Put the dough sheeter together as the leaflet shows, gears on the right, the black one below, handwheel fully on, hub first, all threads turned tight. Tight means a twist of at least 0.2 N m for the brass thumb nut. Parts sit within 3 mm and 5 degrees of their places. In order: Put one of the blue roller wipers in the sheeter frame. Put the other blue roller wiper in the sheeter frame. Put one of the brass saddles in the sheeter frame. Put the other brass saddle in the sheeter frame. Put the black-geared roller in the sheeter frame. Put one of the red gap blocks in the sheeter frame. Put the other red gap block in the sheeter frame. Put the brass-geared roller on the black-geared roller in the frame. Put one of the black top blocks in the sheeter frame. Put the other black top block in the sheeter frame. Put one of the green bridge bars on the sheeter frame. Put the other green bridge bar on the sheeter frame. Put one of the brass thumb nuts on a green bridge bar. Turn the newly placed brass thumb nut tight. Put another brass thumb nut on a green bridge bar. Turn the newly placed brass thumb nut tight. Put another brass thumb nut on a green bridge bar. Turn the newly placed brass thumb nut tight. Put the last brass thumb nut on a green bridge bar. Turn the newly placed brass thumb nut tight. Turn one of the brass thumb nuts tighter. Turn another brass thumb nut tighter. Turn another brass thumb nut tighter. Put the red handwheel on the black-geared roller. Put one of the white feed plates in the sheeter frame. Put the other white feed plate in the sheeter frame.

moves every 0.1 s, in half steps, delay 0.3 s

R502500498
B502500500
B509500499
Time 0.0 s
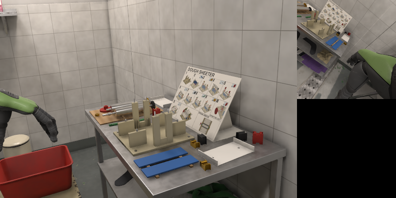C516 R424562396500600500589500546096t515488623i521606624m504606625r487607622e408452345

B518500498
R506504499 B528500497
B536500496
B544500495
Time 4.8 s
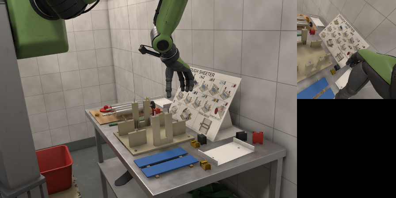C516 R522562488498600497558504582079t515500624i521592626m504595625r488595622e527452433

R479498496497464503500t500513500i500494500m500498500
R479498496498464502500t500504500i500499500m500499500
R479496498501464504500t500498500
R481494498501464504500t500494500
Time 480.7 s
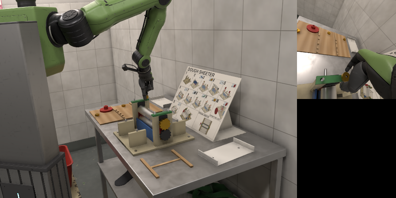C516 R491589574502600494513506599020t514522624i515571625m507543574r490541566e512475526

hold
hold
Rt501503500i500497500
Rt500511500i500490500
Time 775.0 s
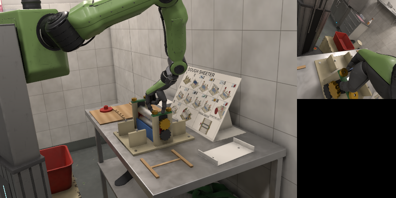C516 R504589515507599509413502549021t515523624i515572625m507544574r490540566e514476469

hold
Ri500501500
Rt500503500i500496500
Rt499511500i500488500
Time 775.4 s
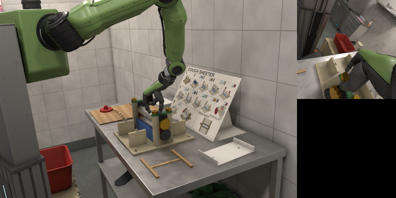C516 R501589514505600507412501548020t515523624i515571625m507544574r490540566e514476470

Rt500511500
Rt500503499i500497499
Rt501513495i502488495m500500498r500500498
Rt503526490i505476489m500500497r500500497
Rt504534486i506469485m500500497r500500497
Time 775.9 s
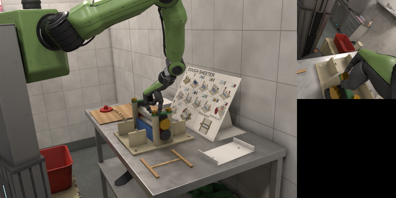C516 R501589514505600507412501548011t515528625i515564626m507544574r490540566e514476470

Rt504532486m500500497r500500497
Rt504533486i503469485m500500497r500500497
Rt504533485m500500497r500500497
Rm500500497r500501497
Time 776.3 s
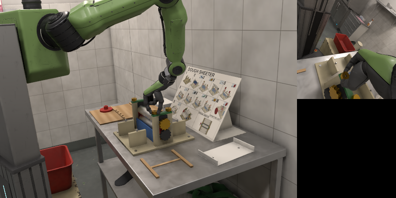C516 R501589514505600507412501548008t515530624i517562625m507544571r490540563e514477470

hold
R496496499500508500500m500500497r500501497
R496496501500518502500
R496496501498522502500m500500497r500501498
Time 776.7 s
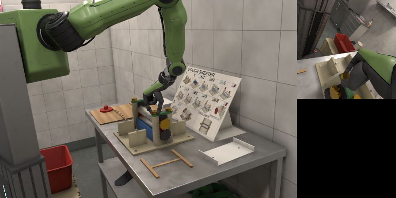C516 R501589514505600507412501548008t515530624i515562625m507544567r490541559e514477470

R496496501497522503500
R497496503497522503500t508534485m500501498r500501499
R497496503497524503500
R498496502497524505500
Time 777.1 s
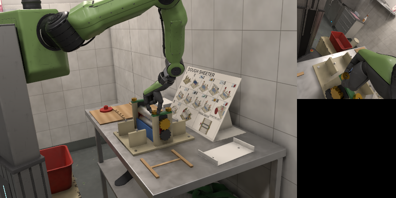C516 R501589514504600506419500558009t512529624i516562624m507544564r490542556e514477466

R498496502497524505500
R500496502495524505500t512535485i505471486
R500496502495524505500
R501496504495524505500
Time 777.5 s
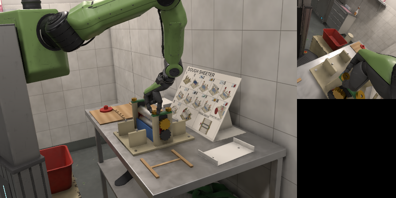C516 R501589514501600502431500572009t509529623i516561624m507545563r490543556e513479462

R500496502495524505500t515535485
R500496502497524507500t517535484i504472486
R501496504497522507500
R501496504497514505500t520535484
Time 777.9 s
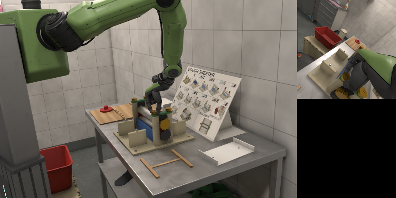C516 R501589514497600498442500582008t507529623i517560624m507545563r490543556e513479460

hold
hold
Rt521536484
hold
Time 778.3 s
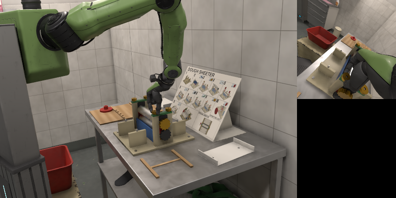C516 R501589514493600497452500588009t507529623i517560624m507545563r490543556e513480458

Rt522536483i504473487
hold
hold
R498498498500500500500
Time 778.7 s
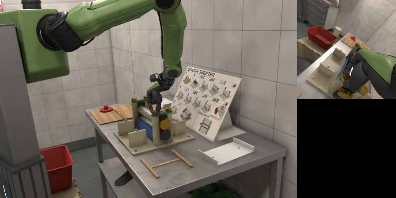C516 R501589514493600496452500588009t508529623i517560624m507545563r490543556e513480458

Rt509534484i505475488
Rt492508498i506472486
Rt490500503
Rt491502502
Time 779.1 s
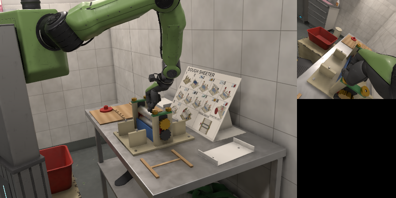C516 R499589515492600496451500587000t529559611i517554623m507545562r490543556e513480458

Rt492503499i505474485
R511502496t492503499i506473485
Rt492502499i505474484
Rt495501500i505475485
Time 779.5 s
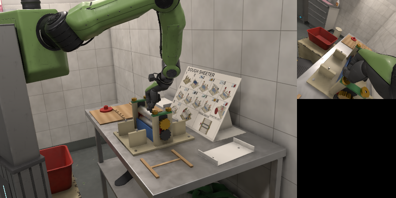C516 R499589515492600496452500587000t527560613i517553623m507545562r490543556e513480458

Rt493490505i502487492m500500502r500499503
Rt491472511i499507499m500499504r500499505
Rt489462512i497519502m499499507r500497507
Rt490464510i497520502r500498507
Rt489470506i498514502r500499505
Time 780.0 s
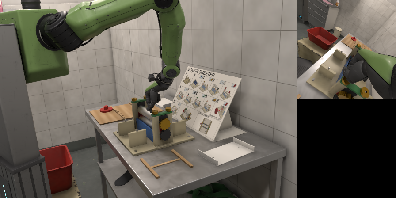C516 R499589515492600496452500588000t527560613i517553623m507545563r490542556e513480458

Rt487472503i499505500m500500502
Rt493489500i500500501m500500502
Rt499501500m500500502
Rt502506500i500498500m500500502
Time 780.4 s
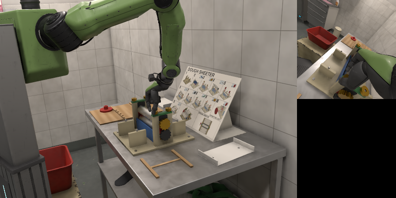C516 R500589514493600496452500588019t519525625i514573625m506544570r490540565e513480458

Rt502507500m500500502
Rm500500502
Rt501502500m500500502
hold
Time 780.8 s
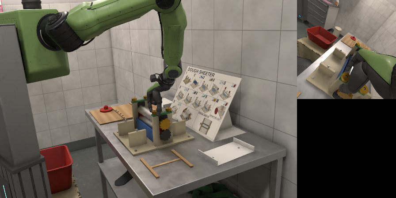C516 R501589514493600496452500588026t514518625i514574625m506543572r490540566e513480458

hold
R498492498
R498480498e500482500
R498470498e500472500
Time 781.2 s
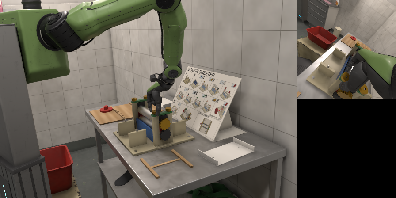C516 R501589514493600496452500588022t515522625i514573625m506543574r490540566e513480458

R497472497e500472500
R499484496
hold
hold
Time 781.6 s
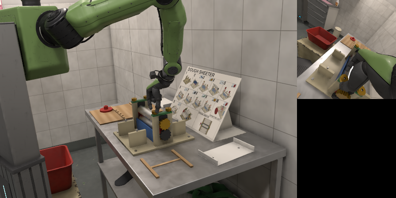C516 R501585515493600496452500588022t515522625i514573625m506543574r490540566e513476458

hold
hold
R511488504502500498500i500501500
R527478511503500495500
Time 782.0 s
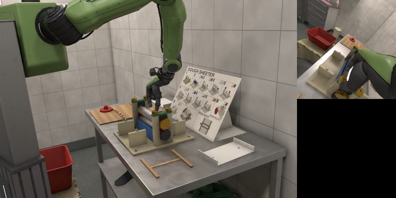C516 R501583515493600496452500588022t515522625i514573625m506543574r490540566e513475458

R538468516503500493500
R545462519503500493500
R543462518503500493500
R534466513503500493500
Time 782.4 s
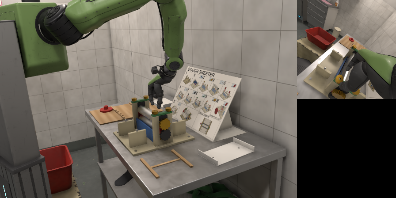C516 R504581516494600498452499588022t515522625i514574625m506543574r490540566e513473458

R524472509
R515480505502500498500
R509490502
hold
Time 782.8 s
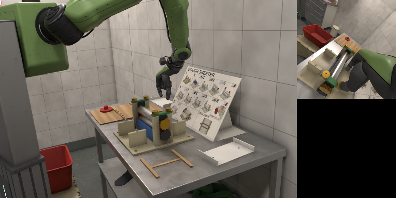C516 R513573520499600499452500588022t515522625i514574625m506543574r490540566e511468460

hold
hold
R497504497e500506500
R497518497e500520500
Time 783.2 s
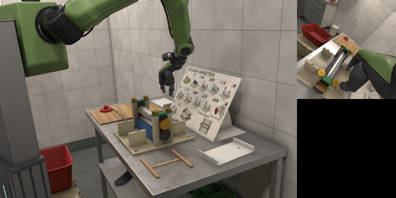C516 R516571522500600500452500588022t515522625i514574625m506543574r490540566e511466460

R498534498e500534500
R498544498e500542500
R500546500e500544502
R500540498e500540500
R498524498e500528500
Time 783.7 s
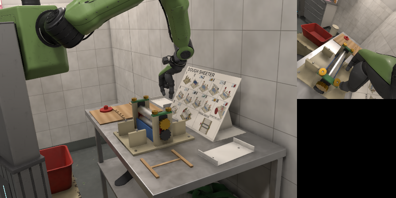C516 R516575521500600500452500588022t515522625i514574625m506543574r490540566e511471460

R498508498
hold
hold
hold
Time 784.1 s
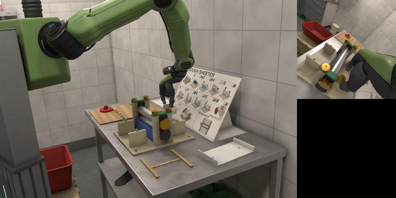C516 R516584522500600500452500588022t515522625i514574625m506543574r490540566e511479460

hold
R500502498
R498512498e500514500
R498524498e500524500
R500528498e500528500
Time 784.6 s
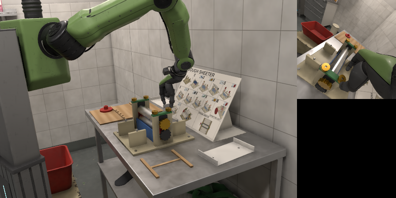C516 R516584522500600500452500588022t515522625i514574625m506543574r490540566e511479460

R500518498
hold
hold
hold
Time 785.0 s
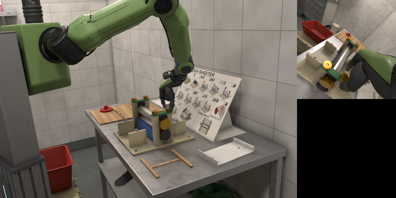C516 R516588522500600500452500588022t515522625i514574625m506543574r490540566e511484460

hold
hold
R499502496502492498500t500502499
R497500497505484495500t501508498i501495499m500500499r500500499
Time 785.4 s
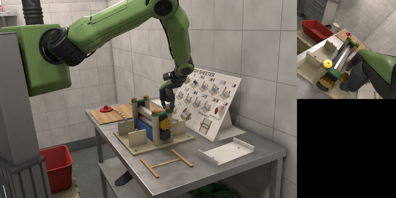C516 R516589522500600500452500588022t515522625i514574625m506543574r490540566e511484460

R497500497505480493500t500502500i500501500m500501500r500500501
R497500497505480493500t500506499i500495499m500500499r500500499
R497500495505480493500t500511498i501490498m500500497r500500497
R497500495505480493500t501514496i502487497
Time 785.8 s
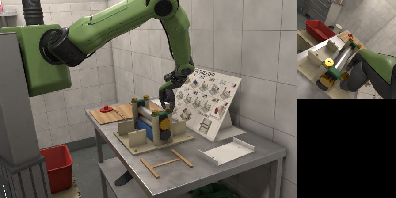C516 R516589521503600502445500584017t516526624i515572625m506543573r490540565e511485461

R497498497505482493500t499494501i499504501m500500502r500500502
R495498497505482493500t499491501m500500502
R496498499503488495500t498490501i498508502m500500502
Rt500496500i500503500m500501501
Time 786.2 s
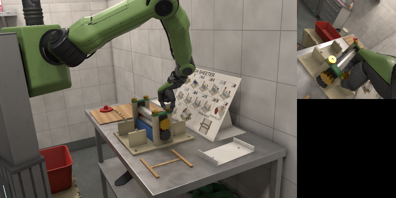C516 R516589521508599507432500573011t516529623i516566623m506543571r490540563e511484462

Rt500501500
Ri500499500
Rt500505500m500500501
Rt500512500i500491500
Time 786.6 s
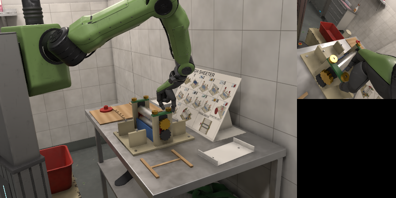C516 R516589521510599509428501570023t515521624i514573625m506543573r490540566e511484462

Ri500490500
Rt500509500i500490500
Rt500504498i500500499
Rt501515495i501490496m500500498r500500498
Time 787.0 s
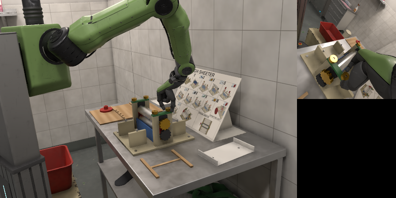C516 R516589521509599508428501570014t515528625i514569625m507543574r490540566e511484462

R496500499t503527489i504477490m500500497r500500497
Rt504534484i505471486m500500497r500500497
Ri505472487m500500497r500500497
Rt503534485i505470487m500500497r500500497
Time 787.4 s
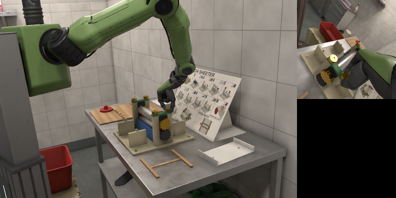C516 R516589521510599509428501570009t515530624i515564624m507544573r490540565e511484462

Rm500500497r500500497
Ri504470486m500500497r500500497
Rm500500497r500501497
R496498499500500502500
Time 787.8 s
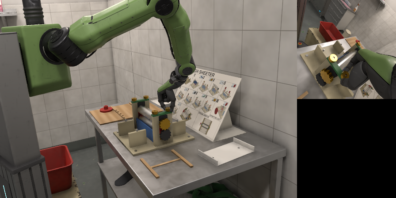C516 R516589521510599509429501570008t516531624i517563624m507544569r490540561e511484462

R494496499497508505500t504534484m500500497r500501498
R492496500495518507500
R492496502495522507500
R492496502493522508500m500501498r500501499
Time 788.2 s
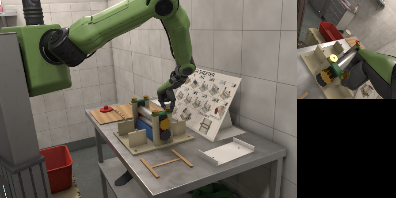C516 R516589521508599508430500572008t515530624i515563624m507544566r490541558e511484462

R494496501493522508500
R494496501496522509500
R496496501496524509500t508536484i505472487r500501499
R496496501496524509500
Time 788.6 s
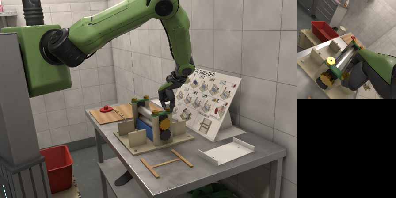C516 R516589521504600503441500581009t513530624i516562624m507544563r490542556e511484461

R496496501496522509500
R496496501496522509500t511536484
R496496501496524509500
R498496500496524511500t514536484i503473487
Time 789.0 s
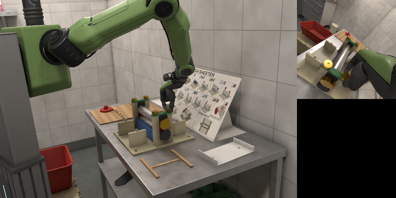C516 R516589521496600499457499590008t510530624i518561624m507545563r490543555e511485459

R498496500496524511500
R498496500498522511500
R498496500499514506500t517536484i504474488
hold
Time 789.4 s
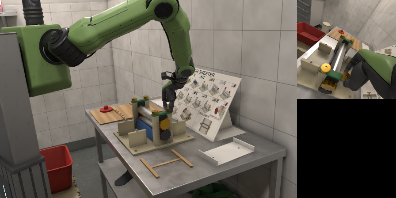C516 R516589521488599497473500596008t508530623i517561624m507545563r490543555e511486458

hold
Rt518536483i505474488
hold
Rt519537483
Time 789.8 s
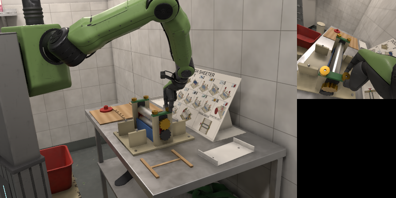C516 R516589521486599497478499598008t508530623i516561624m507545563r490543555e511487457

hold
hold
R496498499500500500500
Rt519537483
hold
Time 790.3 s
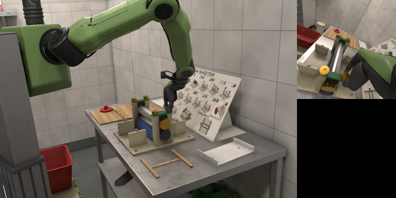C516 R516589521486599497478499598008t510530624i517562624m507545563r490543555e511487457

hold
R498498498500500500500
Rt518537482
R496498499
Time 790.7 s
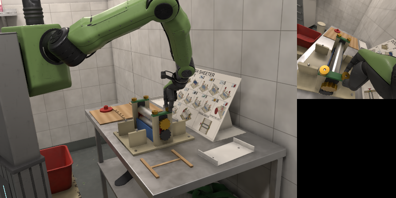C516 R516589521486599497478499597008t511530624i517562624m507545563r490543555e511486457

hold
hold
Rt509519494i501485495
Rt499500500i500499500
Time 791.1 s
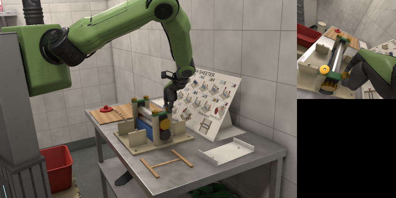C516 R516589521486599497477500597009t514530624i517563624m507545563r490543555e511486457

Rt499499500i500501500
Rt501498500i501503500
Rt502497500i500504500
Rt503493499i500507500m500499503r500499503
Rt503493500i499505501m500499507r500499505
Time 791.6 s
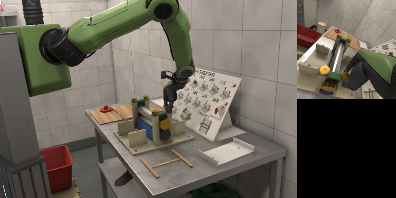C516 R516589521486599497477500597012t511528624i516564625m507545563r490543555e511486457

Rt502497500m500498507r500499505
Rm499500506r500499505
Ri499500500m499500505r500499505
Rt500501500r500499504
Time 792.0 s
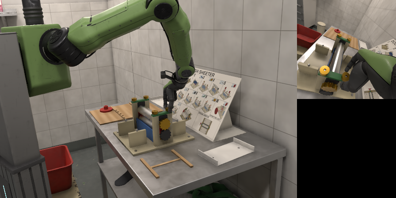C516 R516589521486599497478500597022t515521624i516571625m507544568r490542559e511486457

Rr500499503
hold
hold
R500498500502502498500
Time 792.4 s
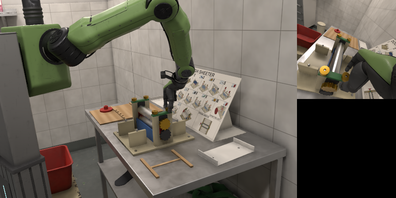C516 R516589521486599497478500598021t515522624i515571626m506543573r490541564e511486457

R500498502
hold
hold
Rt500504500i500494499
hold
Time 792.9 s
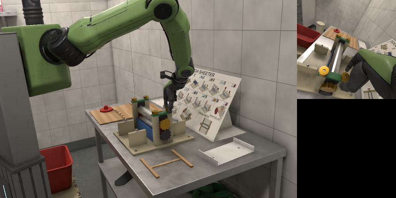C516 R516589522487599498479499598021t515522624i515572626m506543573r490540566e511486457

Rt500504500i500495500
R498498498t500499500i500496500
Ri500496500
Ri500495500
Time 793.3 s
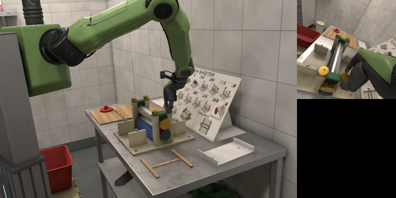C516 R516589522487599498479499598016t515525624i515567625m506543573r490540566e511486457

Ri500496500
Ri500495500
Rt500504500i500497499
Rt500509498i501492497m500500498r500500498
